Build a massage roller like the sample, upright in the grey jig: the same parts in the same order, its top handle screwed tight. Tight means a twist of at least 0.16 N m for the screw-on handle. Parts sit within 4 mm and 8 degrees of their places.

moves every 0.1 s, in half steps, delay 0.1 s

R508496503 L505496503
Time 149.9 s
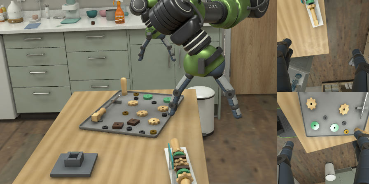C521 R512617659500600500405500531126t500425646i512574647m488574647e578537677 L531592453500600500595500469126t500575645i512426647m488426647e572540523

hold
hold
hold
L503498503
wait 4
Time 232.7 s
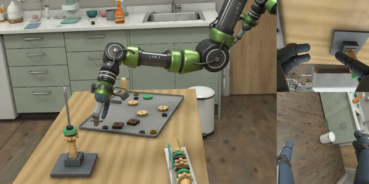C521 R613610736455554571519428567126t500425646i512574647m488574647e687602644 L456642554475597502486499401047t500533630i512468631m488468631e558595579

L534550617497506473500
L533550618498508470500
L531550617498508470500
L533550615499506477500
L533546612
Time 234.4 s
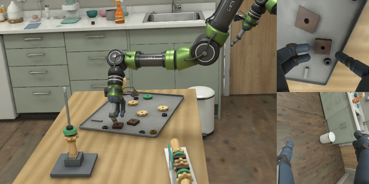C521 R613610736455554571519428567126t500425646i512574647m488574647e687602643 L469662597500600500480500402047t500533630i512468631m488468631e555594594

L503536497t500496500i500504500m500504500
L503526497499500501500i500505500m500505500
L503514500t500495500i500505500m500505500
Lt500495500i500505500m500505500
L503502500t500495500i500505500m500505500
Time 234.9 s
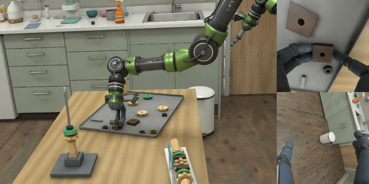C521 R613610736455554571519428567126t500425646i512574647m488574647e687602643 L469669597500600500480500402037t500528630i512473631m488474631e554593594

Lt500497500i500505500m500505500
Lt500498499i500501499m500501499
Lt500496498i500502499m500502499
Lt500493497i500504498m500504498
hold
L503498500
L503488500
L501472499
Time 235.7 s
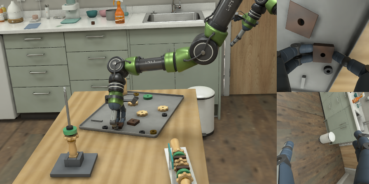C521 R613610736455554571519428567126t500425646i512574647m488574647e687602644 L469669597499600500480499402033t500526629i512475630m488475630e554593594

L502450496
L499430490
L492412475
L483398459500498500500
L475394442500496500500
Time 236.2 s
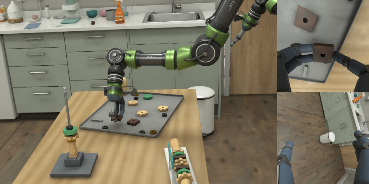C521 R613610736455554571519428567126t500425646i512574647m488574647e687602643 L468658595499600500480500402033t500526629i512475630m488475630e556594593

L471396432500494500500
L469400426499494499500
L466402423499494499500
L468402422
L468402422500496500500
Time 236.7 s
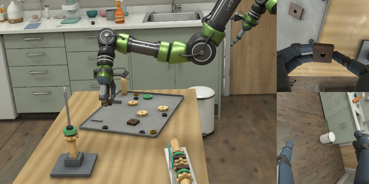C521 R613610736455554571519428567126t500425646i512574647m488574647e687602643 L461636581500600500483500401033t500526629i512475630m488475630e550591589

L468402422500496500500
L468402422500494500500
L468402422
L468402422500494500500
L466404420500494500500
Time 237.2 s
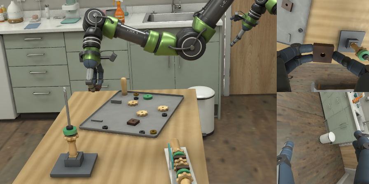C521 R613610736455554571519428567126t500425646i512574647m488574647e687602643 L452612562500600500487500401033t500526629i512475630m488475630e536582581

L464408417500494500500
L463420410499496501500
L459436403499496501500
L457460394
L457482394
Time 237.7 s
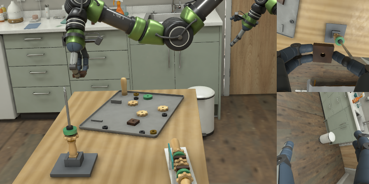C521 R613610736455554571519428567126t500425646i512574647m488574647e687602643 L444596545500600500491500400033t500526629i512475630m488475630e526572574

L465498413
L475504436
L486504467
hold
hold
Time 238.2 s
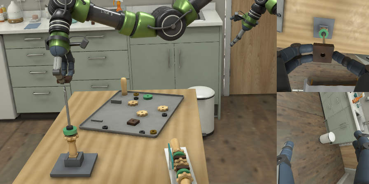C521 R613610736455554571519428567126t500425646i512574647m488574647e687602644 L437595527500600500491500400033t500526629i512475630m488475630e519562565

hold
hold
L504510499
L504524499
L504532499
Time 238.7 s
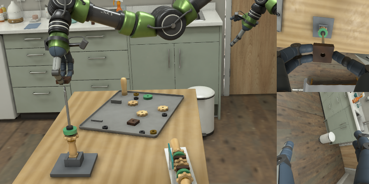C521 R613610736455554571519428567126t500425646i512574647m488574647e687602644 L436596527500600500491500400033t500526629i512475630m488475630e520562565

L503534500500500500500
L503534500
L504534499
L504532499501500507500
L506534500502500517500
